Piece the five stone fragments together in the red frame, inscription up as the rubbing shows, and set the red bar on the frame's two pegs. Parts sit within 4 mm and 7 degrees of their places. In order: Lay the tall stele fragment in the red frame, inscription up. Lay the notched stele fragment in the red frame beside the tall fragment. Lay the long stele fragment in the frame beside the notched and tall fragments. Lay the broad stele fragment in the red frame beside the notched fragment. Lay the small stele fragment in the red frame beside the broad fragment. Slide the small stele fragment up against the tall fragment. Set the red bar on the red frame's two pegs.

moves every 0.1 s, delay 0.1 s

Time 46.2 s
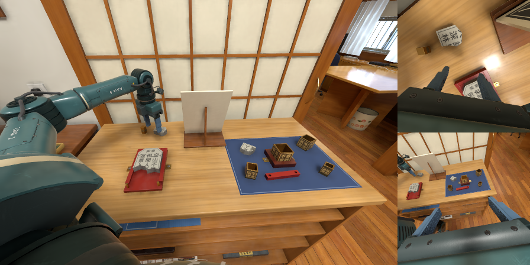C536 R585520251495563578599493511110e617538164 L446596385501600501577500436067e402545322 E532536

L500499516500519500500
L500500515501519500500
L500501514501519500500
L500502514500519500500
L500503513500519500500
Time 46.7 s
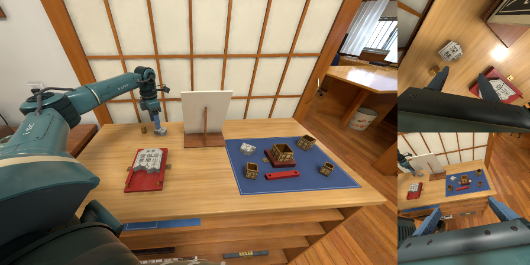C536 R585520251495563578599493511110e617538164 L446596393501600500549500413067e409544326 E532536

L500504512500519500500
L500505511501519500500
L500506510501519500500
L500507509501519500500
L500507508500519500500
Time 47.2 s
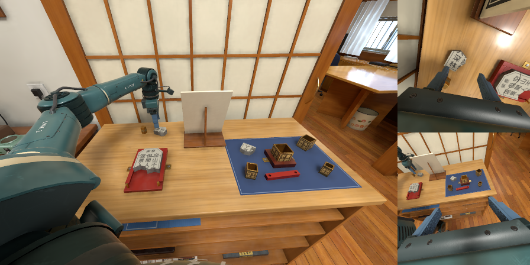C536 R585520251495563578599493511110e617538164 L445599399500600500516500401067e414545330 E532536

L500508507500519500500
L500509506500519500500
L500510506501519500500
L500509505501517500500
L499508504500514500500
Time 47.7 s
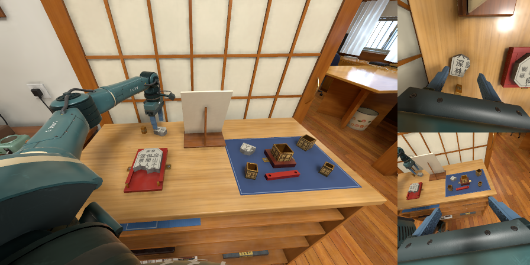C536 R585520251495563578599493511110e617538164 L445603403500600500481500402067e419547332 E532536

L500504502500508500500
hold
L500500500
hold
L499502501
L498509504
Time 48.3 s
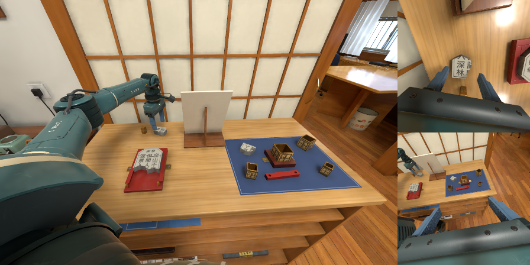C536 R585520251495563578599493511110e617538164 L445605403500600500471500404067e420547332 E532536

L496517507
L496519506
L498516503
L499514501
L500512501
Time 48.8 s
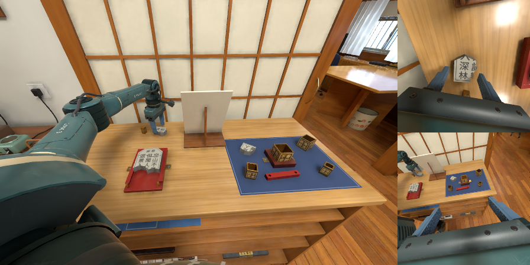C536 R585520251495563578599493511110e617538164 L444612406500600500471500404067e423550333 E532536

L501508500
hold
L500500500
hold
L500500500500500500460
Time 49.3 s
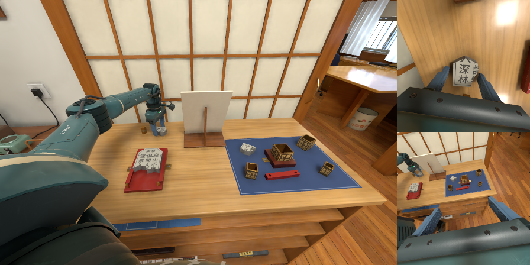C536 R585520251495563578599493511110e617538164 L444616406500600500471500404067e424552334 E532536

L500500500500500500460
L500500500500500500460
L500500500500500500460
L500500500500500500490
L500500500500500500490
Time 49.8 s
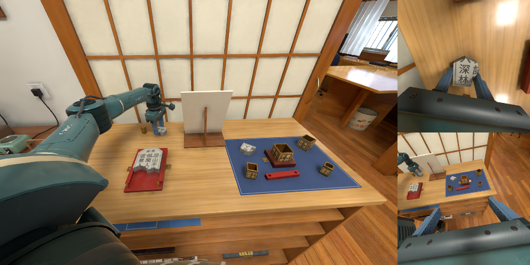C536 R585520251495563578599493511110e617538164 L444616406500600500471500404047e424552334 E532536

L500500500500500500490
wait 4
L500487500
L500474500500499500500
L501466497500495500500
L501467492499491500500
L502479489499486500500
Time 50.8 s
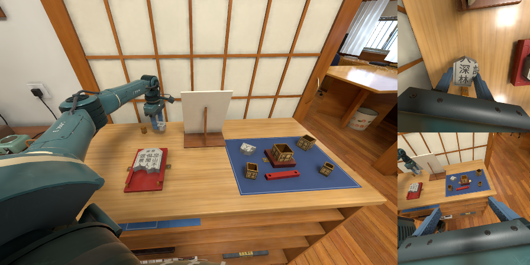C536 R585520251495563578599493511110e617538164 L444605405500600500476500403047e422548333 E532536

L503492487500482500500
L503499486500481500500
L502500485500481500500
L503501485499481500500
L503501486499481500500
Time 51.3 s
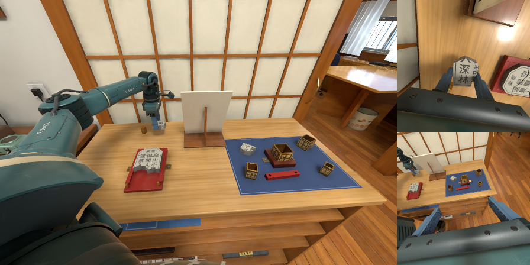C536 R585520251495563578599493511110e617538164 L445602398500600501509501400047e414546330 E532536

L503501486500481500500
L503501486500481500500
L503502486500481500500
L503502486500481500500
L503502485500481500500
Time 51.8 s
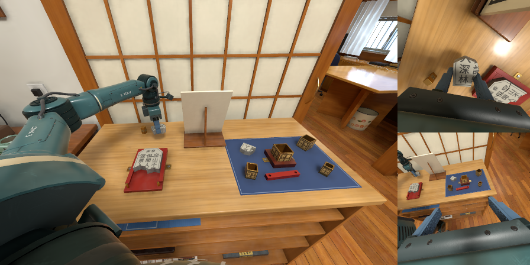C536 R585520251495563578599493511110e617538164 L447603390500600501543500410047e408547326 E532536

L502502485499480500500
L503503486499480500500
L503503487500481500500
L503502488500484500500
L502501490500487500500
